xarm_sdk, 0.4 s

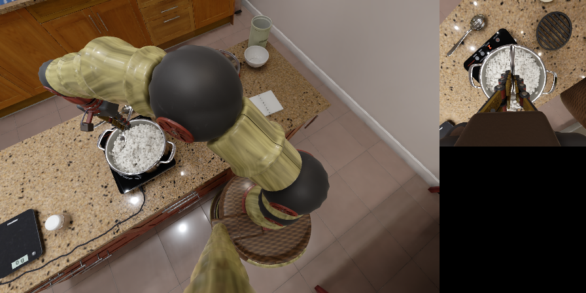R 409 505 247, 9 -2 -100, -23 -97 0, 7. Base. Camera 31 190 852, 36 -6 -93, -15 -99 1
arm.set_servo_cartesian([409.5, 505.2, 246.7, 179.9, -5.2, -13.4])
arm.set_gripper_position(43)
base.move(0.0, 0.0, 0.0)

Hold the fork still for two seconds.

arm.set_servo_cartesian([409.5, 505.3, 246.8, 179.9, -5.2, -13.4])
arm.set_gripper_position(0)
